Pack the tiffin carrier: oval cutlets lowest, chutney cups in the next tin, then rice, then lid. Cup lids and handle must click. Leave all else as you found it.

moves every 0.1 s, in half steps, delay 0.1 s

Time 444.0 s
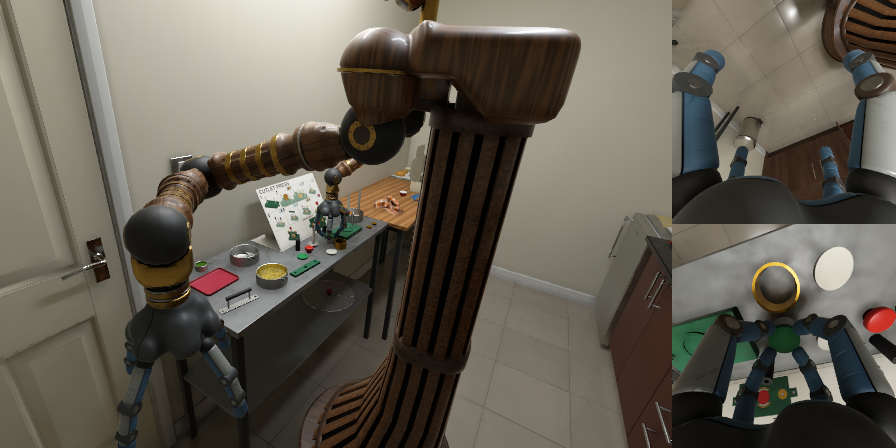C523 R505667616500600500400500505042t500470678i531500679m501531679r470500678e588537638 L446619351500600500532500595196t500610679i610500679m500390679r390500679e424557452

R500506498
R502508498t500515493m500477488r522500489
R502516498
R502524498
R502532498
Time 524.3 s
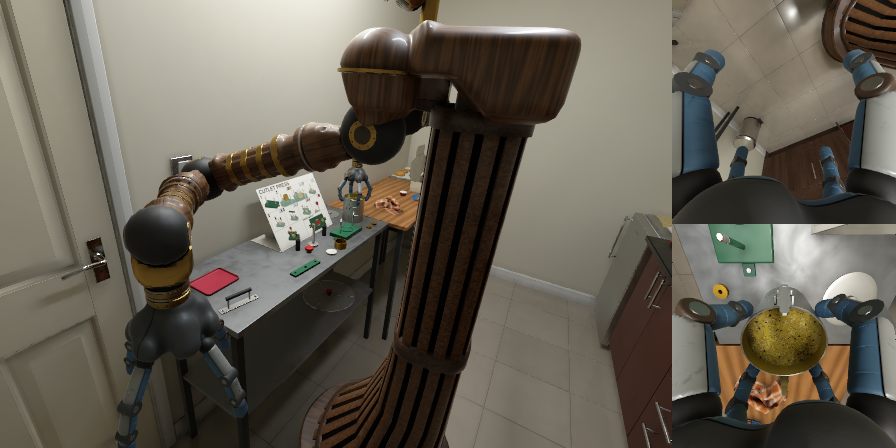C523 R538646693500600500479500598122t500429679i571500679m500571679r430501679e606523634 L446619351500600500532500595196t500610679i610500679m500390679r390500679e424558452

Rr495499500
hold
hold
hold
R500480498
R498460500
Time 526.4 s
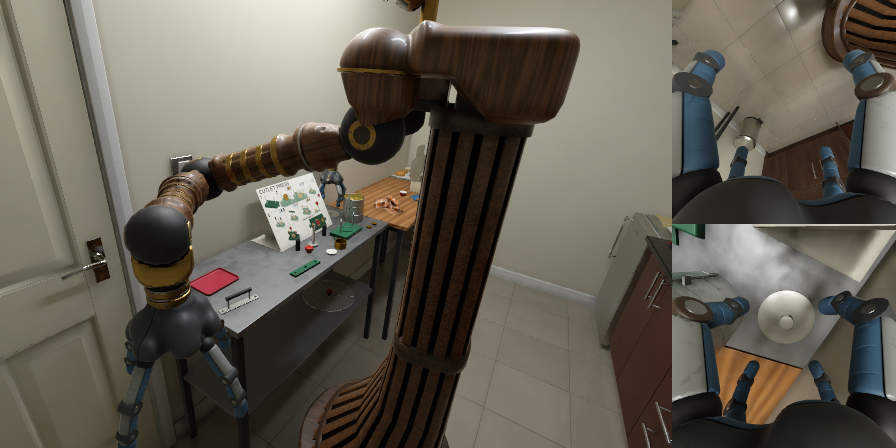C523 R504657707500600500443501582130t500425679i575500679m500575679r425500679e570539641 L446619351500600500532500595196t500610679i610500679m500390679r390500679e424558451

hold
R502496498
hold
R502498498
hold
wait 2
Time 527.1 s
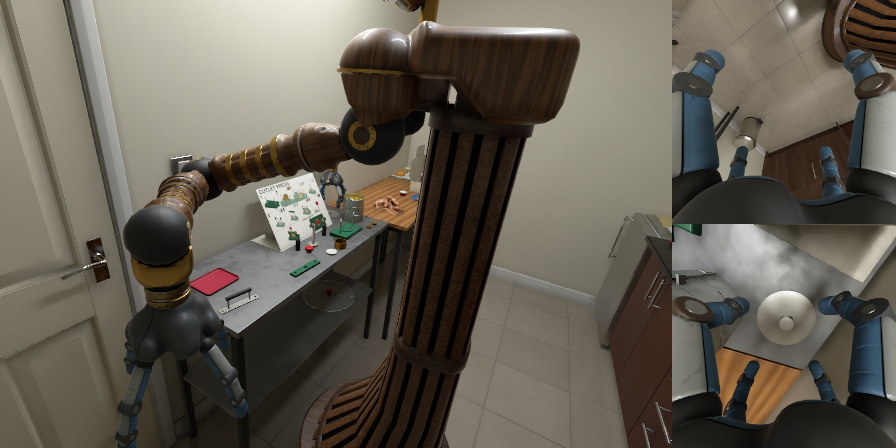C523 R505658707500600500443500582130t500425679i575500679m500575679r425500679e570539641 L446619351500600500532500595196t500610679i610500679m500390679r390500679e424558451

R500500496t500506500i494500500m500495500r505500500
R500504498t500511500i489500500m500489500r511500500
R500506498t500512500i488500500m500488500r512500500
R500506498t500512500i488500500m500488500r512500500
R500506498t500512500i488500500m500488500r512500500
R500506498t500512500i488500500m500488500r512500500
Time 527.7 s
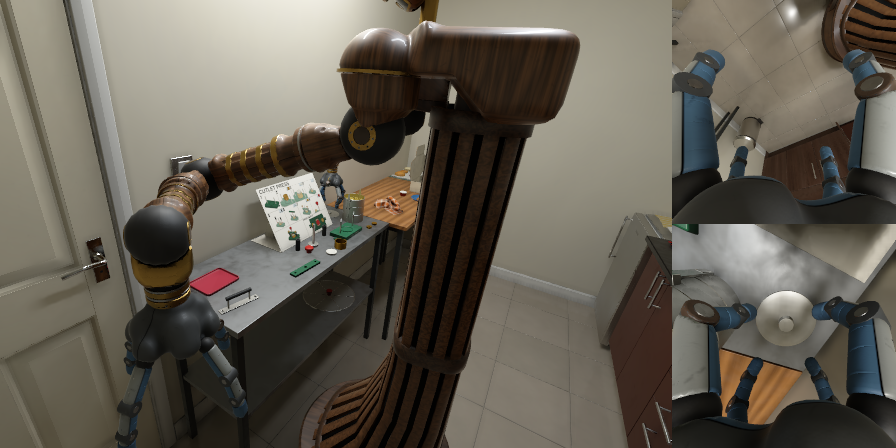C523 R504660707501600500443500582105t500438679i563500679m500563679r437500679e570541640 L446619351500600500532500595196t500610679i610500679m500390679r390500679e424558451

R500506496t500512500i488500500m500488500r512500500
R500506498500500502500t500512500i488500500m500487500r513500500
R500504498t500512500i488500500m500487500r513500500
R500504498t500512500i487500500m500487500r513500500
R498508498t500505500i488500500m500489500r511500500
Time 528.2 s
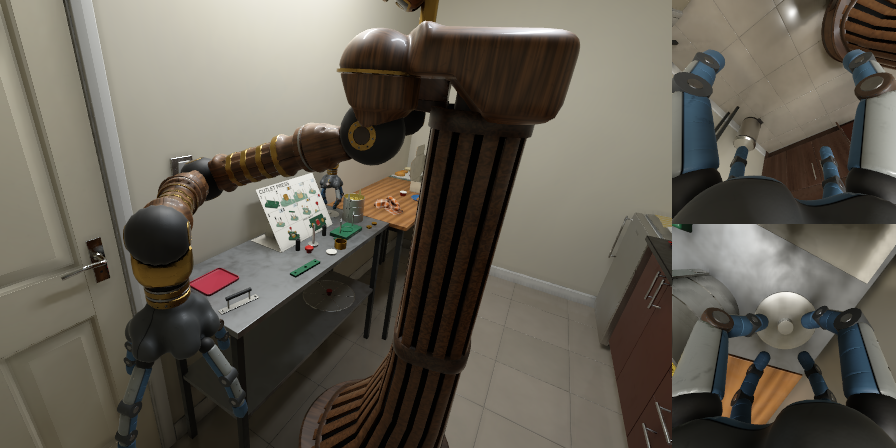C523 R504662707500600500443500582066t500458679i544500679m500544679r456500679e569543640 L446619351500600500532500595196t500610679i610500679m500390679r390500679e424558451

R498510498t500505500i494500500m500494500r506500500
R500508496t500503499i497500498m500496498r504500498
R500508496t500509496i490500495m500489495r511500495
R500510498t500501500i499500500m500499500r501500500
R500508498
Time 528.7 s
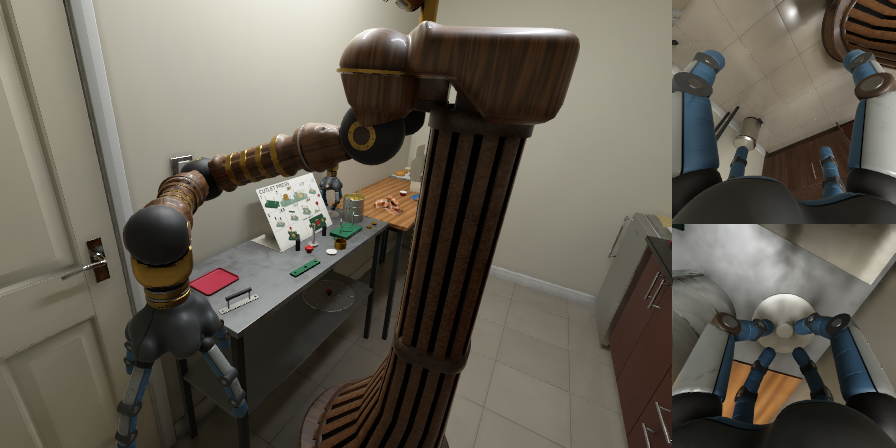C523 R504666707500600500443500582039t500470677i530500676m500529676r471500676e567546639 L446619351500600500532500595196t500610679i610500679m500390679r390500679e424558451

R502508498
R502508498
R500510496
R500510496
R500514498
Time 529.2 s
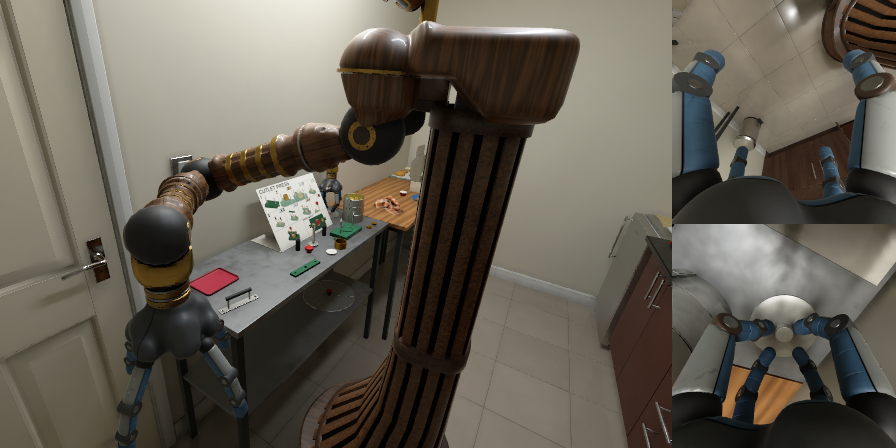C523 R504669707500600500443500582045t500468679i533500679m500532679r468500679e566548639 L446619351500600500532500595196t500610679i610500679m500390679r390500679e424558451

R502516498e478512498
R502510496
hold
hold
hold
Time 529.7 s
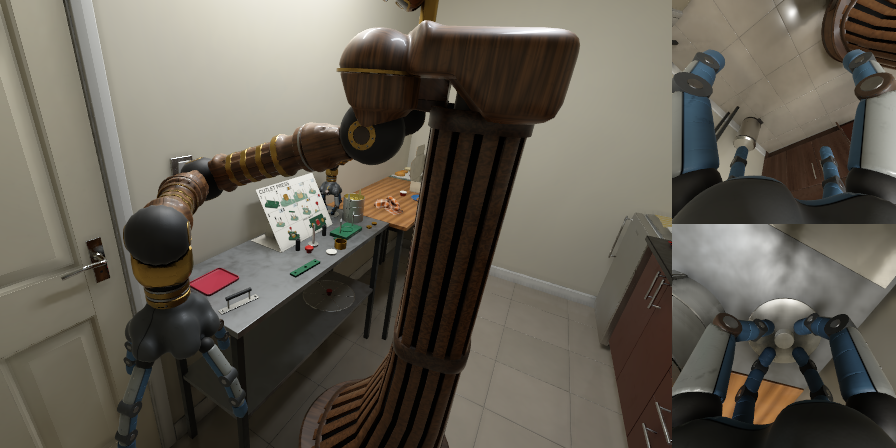C523 R504672707500600500443500582045t500468679i533500679m500532679r468500679e564550638 L446619351500600500532500595196t500610679i610500679m500390679r390500679e424558451

hold
Rt500503500i498500500m500498500r502500500
Rt500505500i496500500m500495500r505500500
Rt500505500i496500500
Rt500505500i495500500m500495500r505500500
Rt500505500i495500500m500495500r505500500
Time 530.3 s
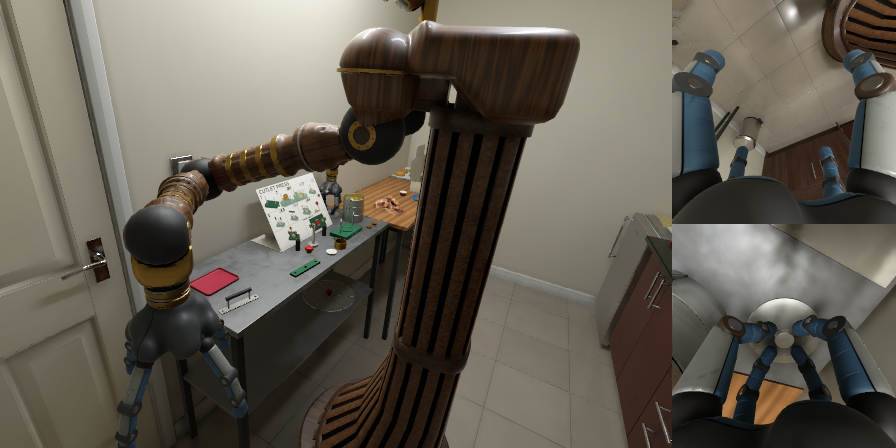C523 R504672707500600500443500582036t500473679i529500679m500528679r472500679e564550638 L446619351500600500532500595196t500610679i610500679m500390679r390500679e424558451

Rt500505500i495500500m500495500r505500500
Rt500505500i495500500m500495500r505500500
Rt500505500i495500500m500495500r505500500
Rt500500499i498500500m500499500r505500500
Rt500502499i498500499m500497499r502500499
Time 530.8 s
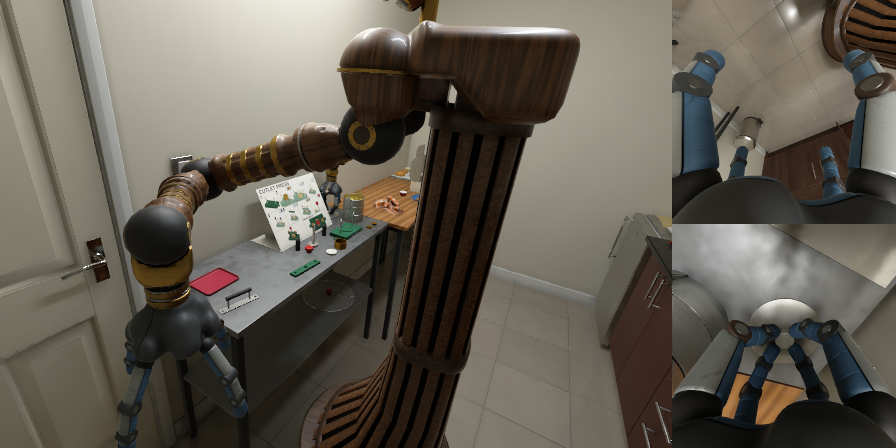C523 R504672707500600500443500582025t500478680i524500680m500523680r478500680e564550638 L446619351500600500532500595196t500610679i610500679m500390679r390500679e424558451

Rt500506497i492500496m500491495r507500496
Rt500510496i487500493m500486493r512500493
Rt500511494i484500492m500483491r515500492
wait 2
R500488498t500510495
R500480498
R502466498
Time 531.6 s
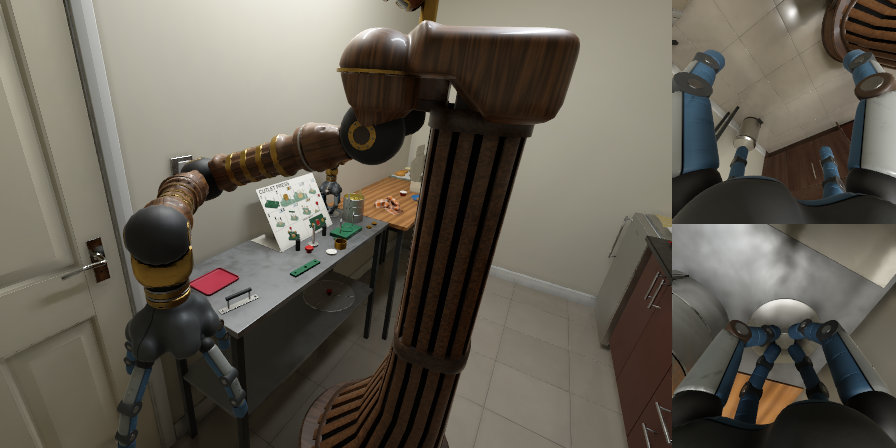C523 R504671707500600500443500582023t500480679i522500679m500522679r479500679e564550638 L446619351500600500532500595196t500610679i610500679m500390679r390500679e424558451

R502458496
R502464496
R502476496
R500486498
hold
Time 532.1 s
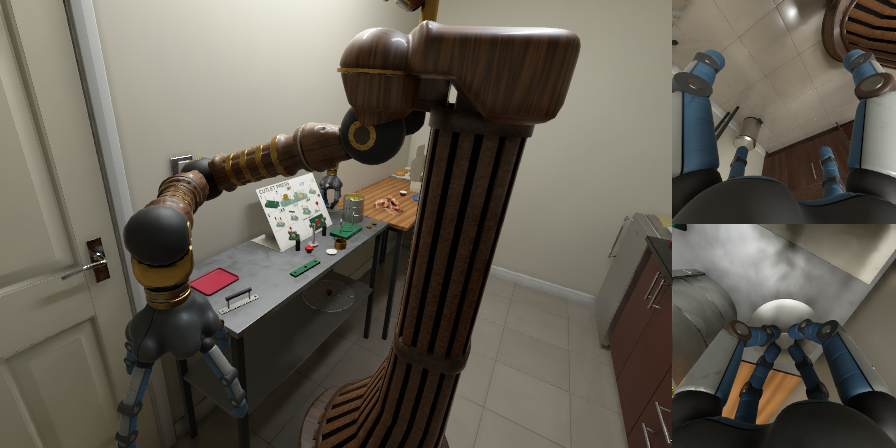C523 R504663707500600500443500582023t500479679i522500679m500522679r479500679e568544640 L446619351500600500532500595196t500610679i610500679m500390679r390500679e424558451

hold
hold
R500478496
R502454496e505470507
R502422498e513448510
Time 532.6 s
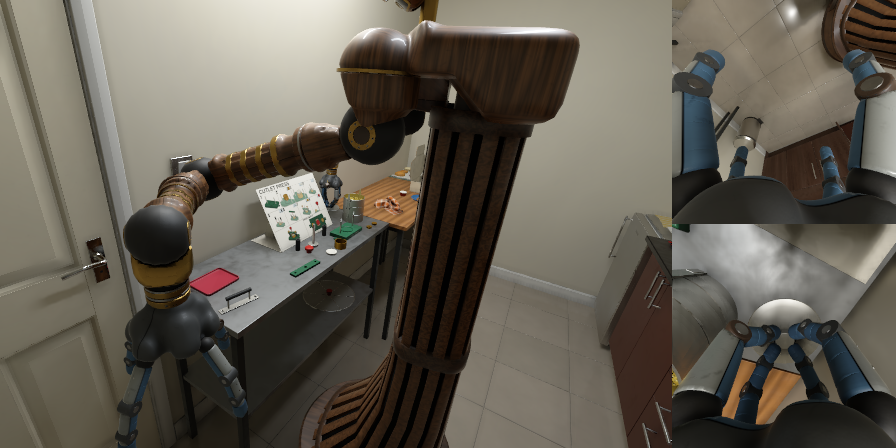C523 R504661707500600500443500582023t500479679i522500679m500522679r479500679e569543640 L446619352500600500532500595196t500610679i610500679m500390679r390500679e424558451

R504400496500502500500e521436508
R511390493500510500500
R519394488498518500500
R549416477498522500500e557444494
R576442466500524500500e580444487
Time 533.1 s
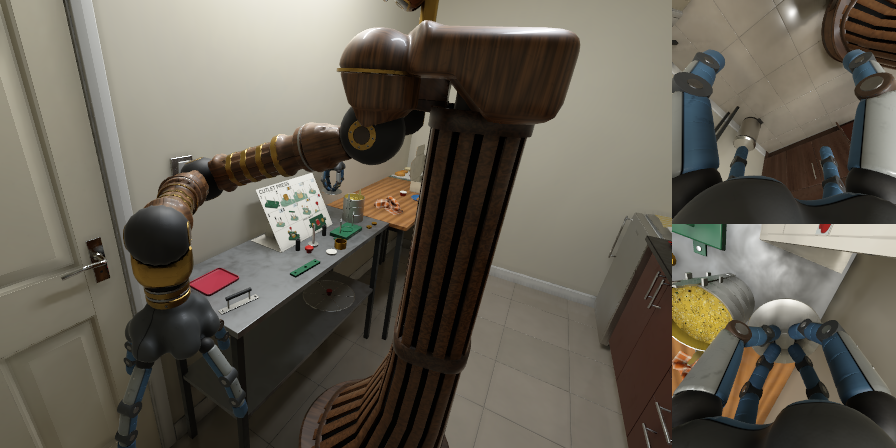C523 R507635706500600500451500587023t500479679i522500679m500522679r479500679e578525641 L446619351500600500532500595196t500610679i610500679m500390679r390500679e424558451

R593462460498526502500e589458478
R598478457498526502500e590470472
R591486458498524500500e576472472
R579488463498522500500
R555488474498516500500
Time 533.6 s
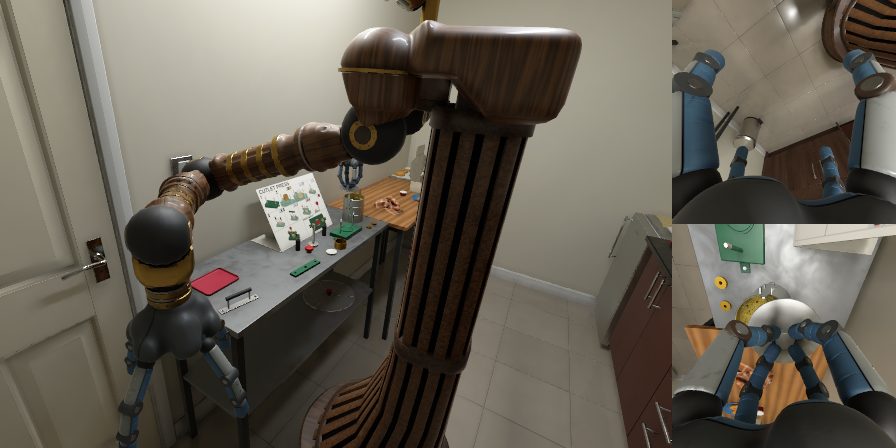C523 R533627694499600501474499597023t500479679i522500679m500522679r479500679e606511633 L446618351500600500532500595196t500610679i610500679m500390679r390500679e424558451

R534494484498508500500
R515496492
hold
hold
hold
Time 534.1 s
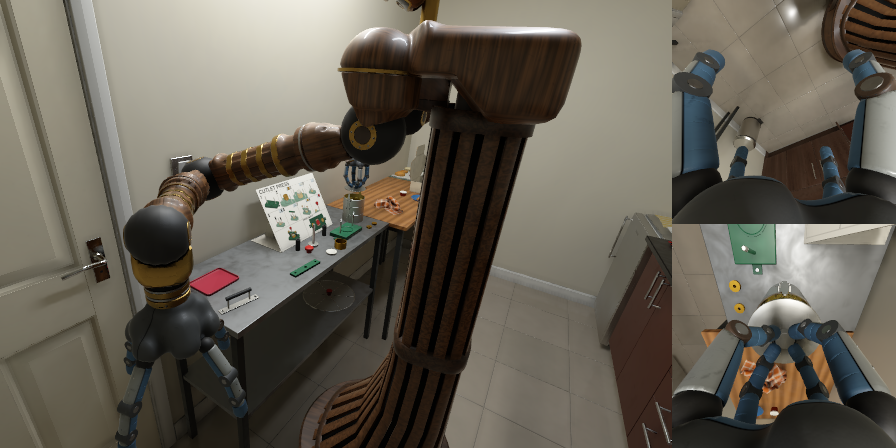C523 R538626693499600500478500598023t500479679i522500679m500522679r479500679e610511631 L446619351500600500532500595196t500610679i610500679m500390679r390500679e424558452

hold
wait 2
R502506500500502500500
R504516500
R504526500
R502532498e487516507
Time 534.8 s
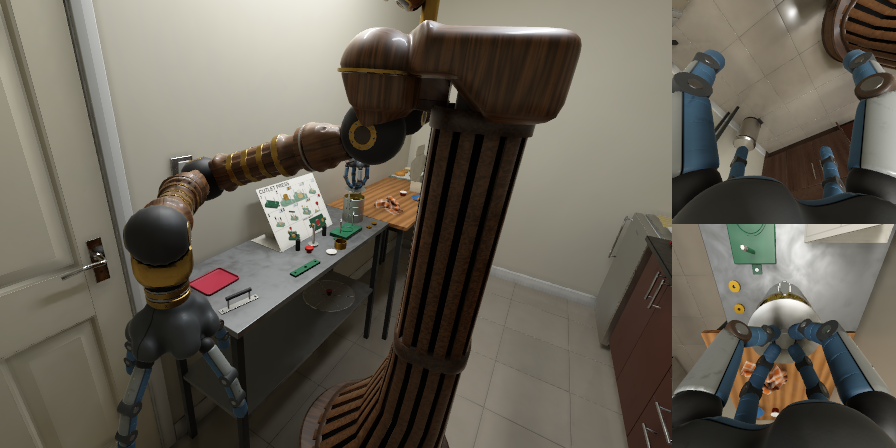C523 R538628693500600500479500598023t500479679i522500679m500522679r479500679e610512632 L446619351500600500532500595196t500610679i610500679m500390679r390500679e424558452

R500534496e487518507
R500528496
R500522498502500500500
R502516496
R502506496
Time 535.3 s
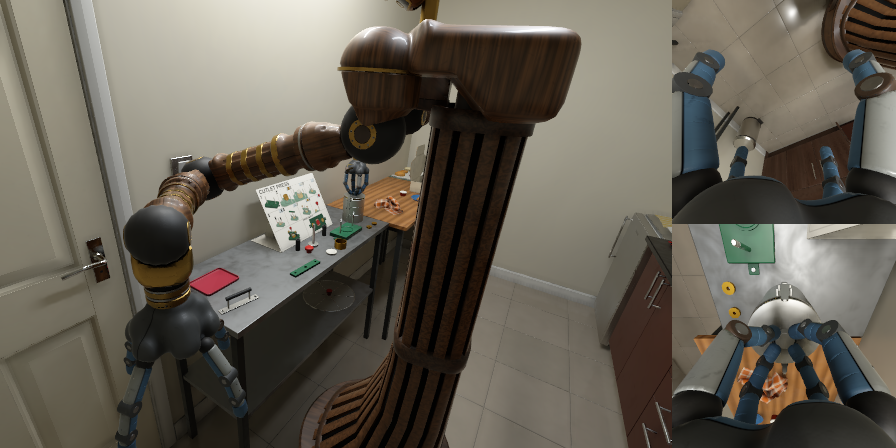C523 R538638693499600500479500598023t500479679i522500679m500522679r479500679e608518633 L446619351500600500532500595196t500610679i610500679m500390679r390500679e424558451

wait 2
Rt500507497i489500495m500488494r511500495
Rt500502499i496500498m500496498r504500498
Rt500499500i501500500m500501500r499500500
Ri501500500m500501500r499500500
Rt500498500i502500500m500502500r498500500
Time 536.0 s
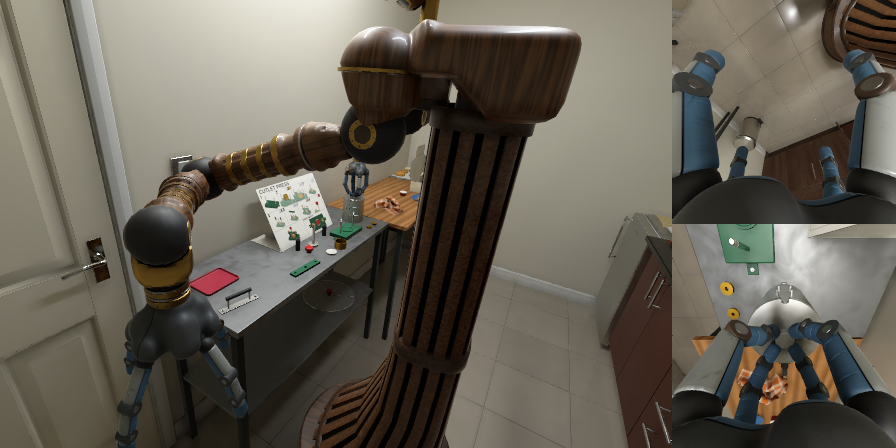C523 R538638693499600500479500598026t500478679i524500679m500524680r478500679e608518633 L446619351500600500532500595196t500610679i610500679m500390679r390500679e424558451

Rt500498499i502500499m500502499r498500499
Rt500494499i505500499m500505499r494500499
Rt500493500i506500500m500506500r493500500
hold
hold
Rr498500500
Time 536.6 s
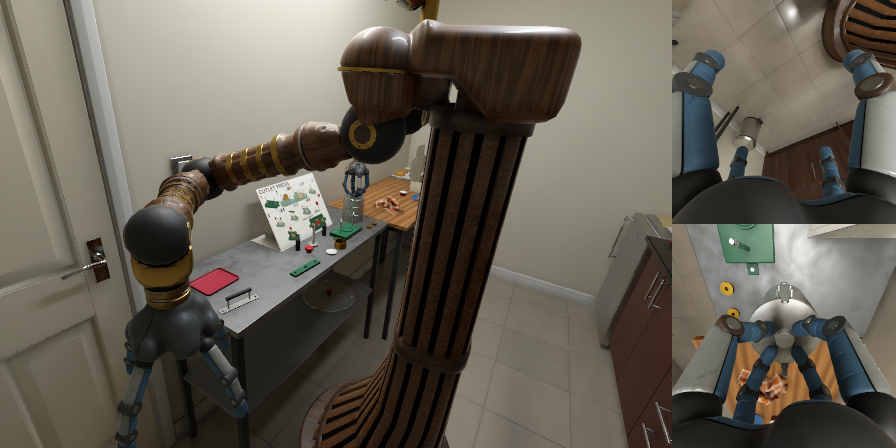C523 R538638693499600500479500598041t500470679i530500679m500530679r471500679e608518633 L446619351500600500532500595196t500610679i610500679m500390679r390500679e424558452

Rr499500500
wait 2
R502478498
R501456494
R495434475500496500500e511456493
R486426450500490500500e513442489
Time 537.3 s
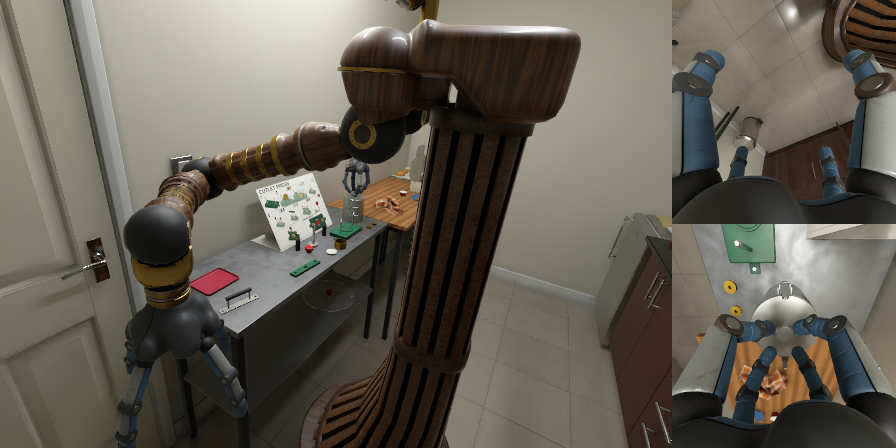C523 R537630691499600500477500597041t500470679i531500679m500531679r470500679e610512632 L446618352500600500532500595196t500610679i610500679m500390679r390500679e424558451

R479450423500486500500e515454488
R473486402498484500500e511476491
R468506396498482500500e500486498
R468512396498482500500e498490500
R468512396498482500500e494496503
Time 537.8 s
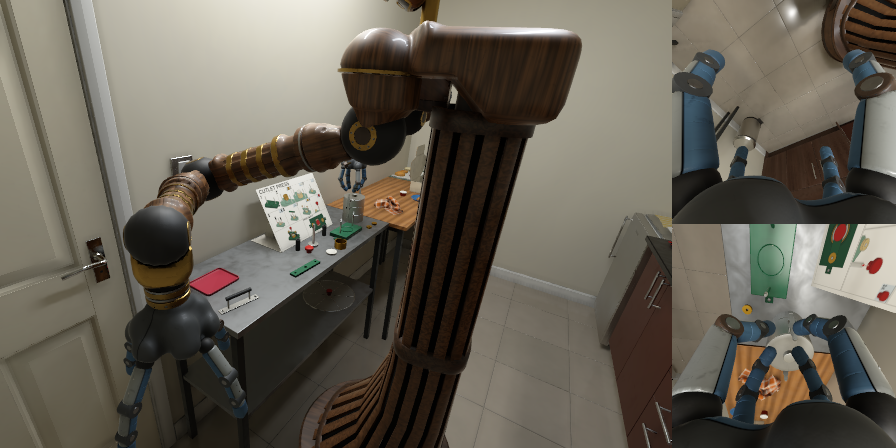C523 R530625669500600501464499593041t500470679i531500679m500531679r470500679e613504629 L446619351500600500532500595196t500610679i610500679m500390679r390500679e424558452

R466510395500482500500e487500507
R463512397500482502500e481504510
R461512397498482502500e474508513
R457510399498482500500e468510518
R455512400498484500500e459520522
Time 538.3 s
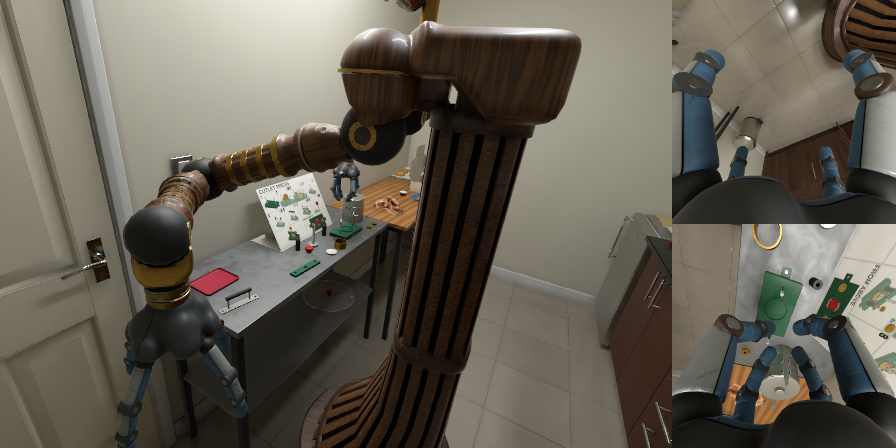C523 R520629641499600501448499586041t500470679i531500679m500531679r470500679e610503631 L446619351500600500532500595196t500610679i610500679m500390679r390500679e424558452

R455512402498482500500e447522524
R455512402500482500500e441522525
R453510402500482500500
R451512402498482500500
R451512402498482500500e421536525
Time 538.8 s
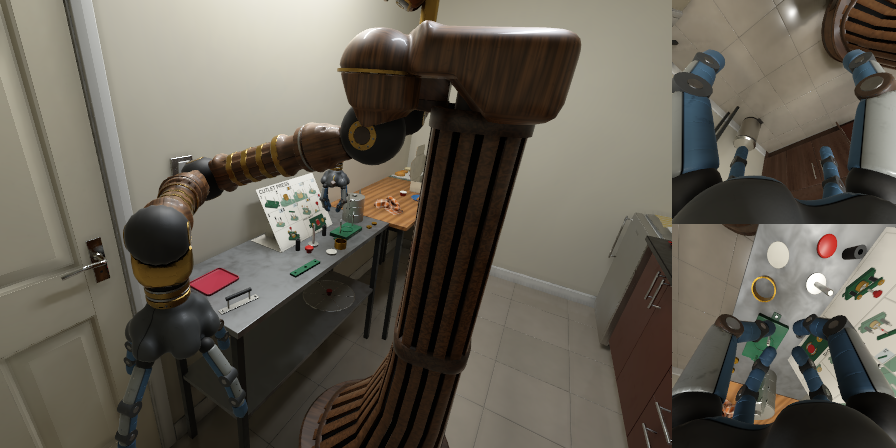C523 R505633611500600501433500574041t500470679i531500679m500531679r470500679e592511638 L446619351500600500532500595196t500610679i610500679m500390679r390500679e424558452

R453512402500482500500e413538522
R453510402500484500500e407542520
R453510402500484500500e400546513
R451510402500482502500e398544509
R451512402498482502500e393544502
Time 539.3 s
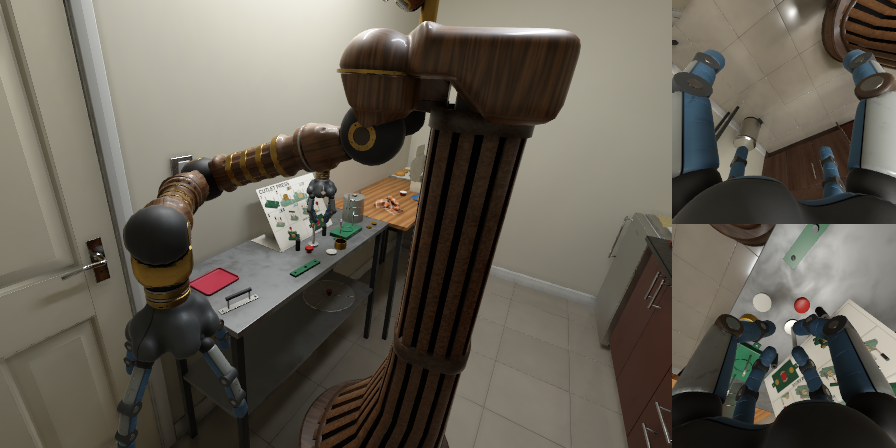C523 R493636587500600501423499563041t500470679i531500679m500531679r470500679e571520642 L446619351500600500532500595196t500610679i610500679m500390679r390500679e424558452

R453512402498482500500
R453512402500482500500
R453512404500482500500
R453512404500482500500e381542470
R451512404500482500500e380538462
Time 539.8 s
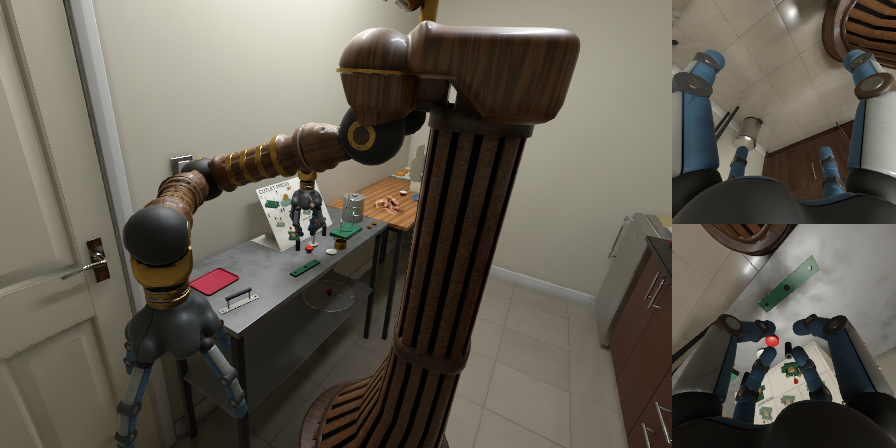C523 R479640560500600500413500549041t500470679i531500679m500531679r470500679e540534640 L446619351500600500532500595196t500610679i610500679m500390679r390500679e424558452

R451512402500482502500e384536455
R451512404500482502500e391534449
R450510406500482500500e394532442
R448512408498482500500e401528436
R446512409498482502500e407526431
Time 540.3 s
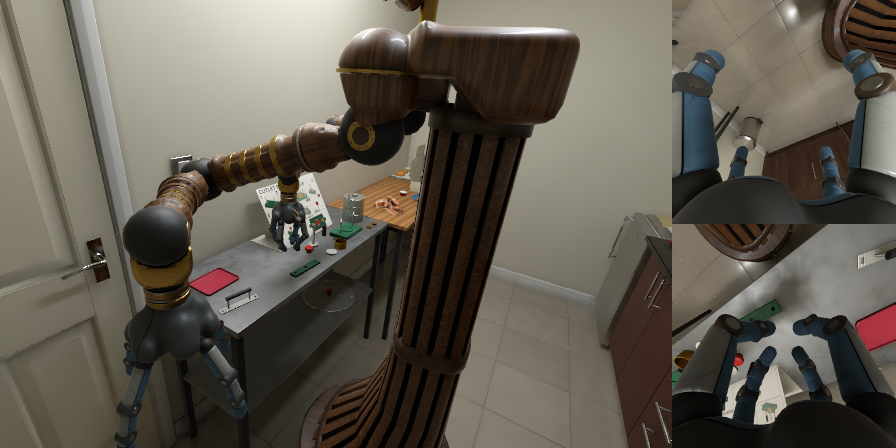C523 R464644533501600501406500533041t500470679i531500679m500531679r470500679e508544626 L446619351500600500532500595196t500610679i610500679m500390679r390500679e424558452

R446512409500482502500e414526428
R444510411500482502500e418522422
R442512411500484502500e422516421
R439512413498484502500e429514419
R439512415498482502500e437514418
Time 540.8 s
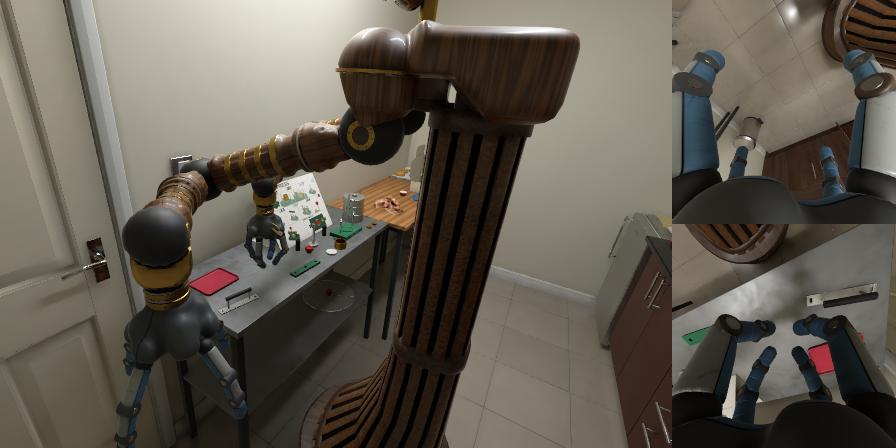C523 R446648506501600501401501515041t500470679i531500679m500531679r470500679e479550600 L446619351500600500532500595196t500610679i610500679m500390679r390500679e424558452

R439510417498482502500e443512417
R444510425500484502500e451508422
R451508436500486502500e460506431
R465506456498490502500e475504453
R479502475498494502500
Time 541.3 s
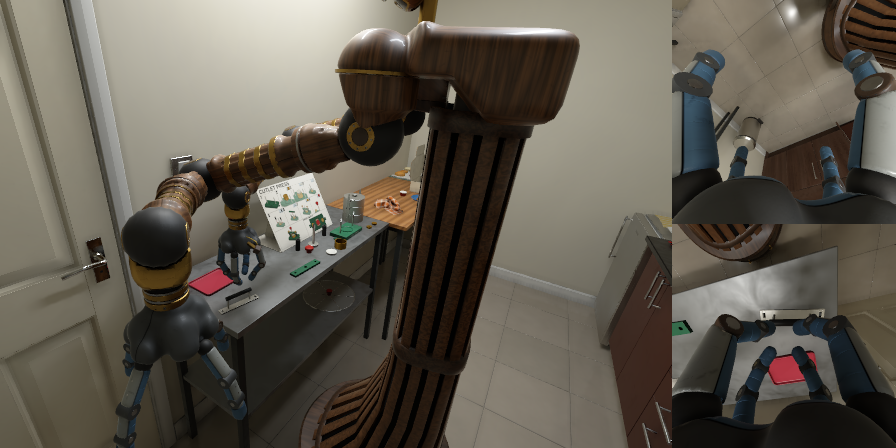C523 R431651486501600501400501501041t500470679i531500679m500531679r470500679e466552579 L446619351500600500532500595196t500610679i610500679m500390679r390500679e424558452

R493500491
hold
R504498502500500502500
hold
hold
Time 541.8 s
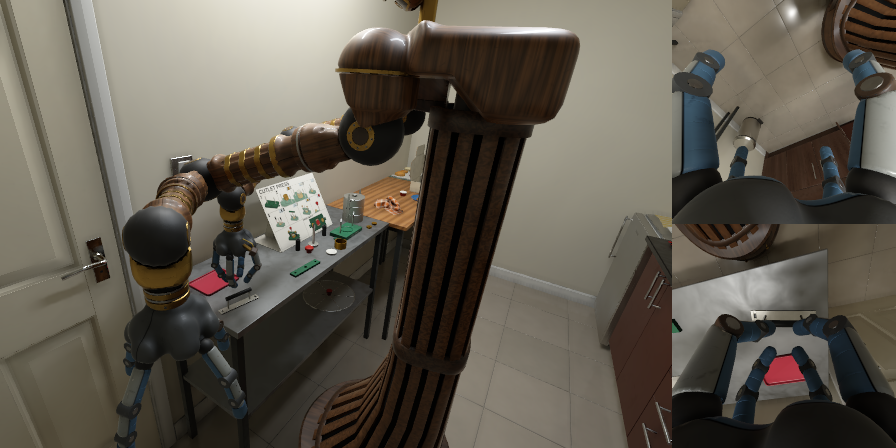C523 R430651485500600500400500500041t500470679i531500679m500531679r470500679e466552578 L446619351500600500532500595196t500610679i610500679m500390679r390500679e424558452

hold
R504500502
R504500504
hold
R504498502
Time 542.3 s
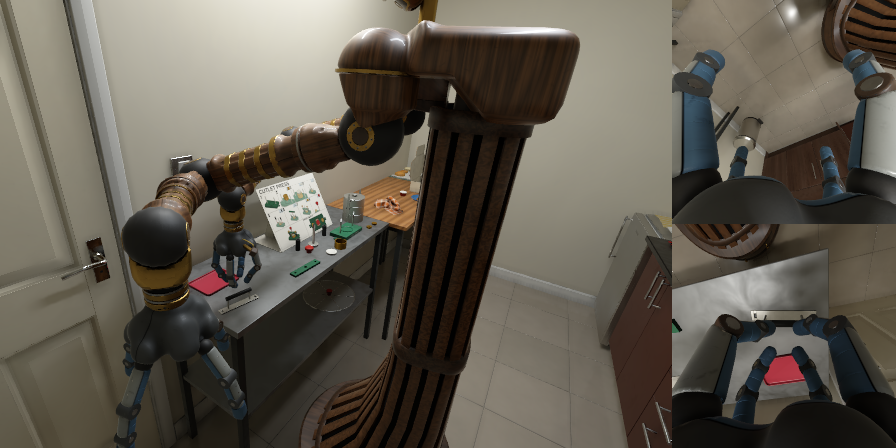C523 R430651485500600500400500500041t500470679i531500679m500531679r470500679e466552578 L446619351500600500532500595196t500610679i610500679m500390679r390500679e424558451

hold
hold
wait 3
R504516500
R504536500
R504548502
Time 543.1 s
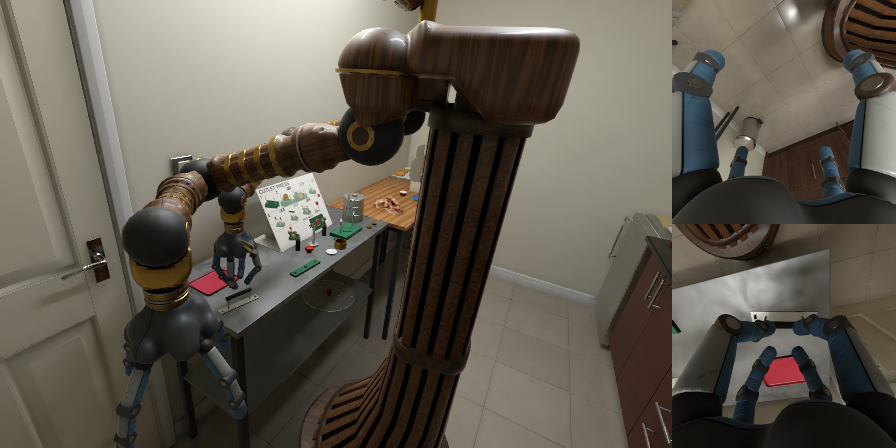C523 R431654485500600501400500500041t500470679i531500679m500531679r470500679e466553578 L446619351500600500532500595196t500610679i610500679m500390679r390500679e424558451

R504550502e507526493
R504540500e503518492
R502524500e503512494
R502510502e502506498
hold
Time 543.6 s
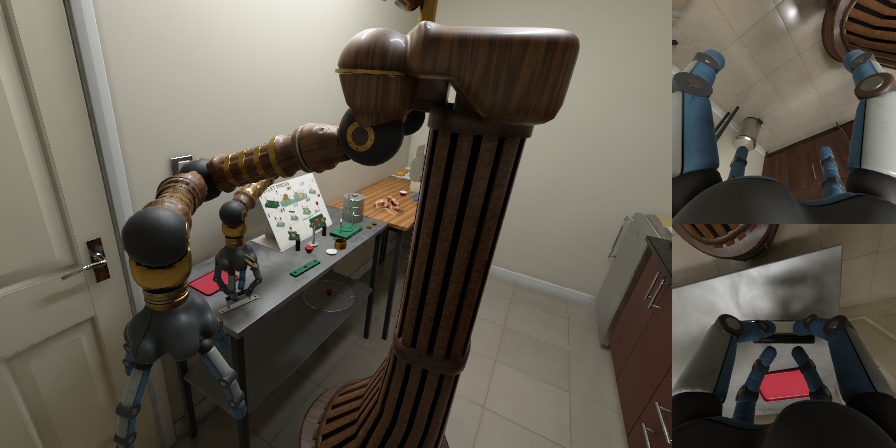C523 R431665485500600500400500500041t500470679i531500679m500531679r470500679e467559576 L446619351500600500532500595196t500610679i610500679m500390679r390500679e424558451

hold
hold
Rt500505500i495500500m500494500r504500500
hold
Rt500505500i495500500m500494500r505500500
Rt500505500i495500500m500494499r505500500
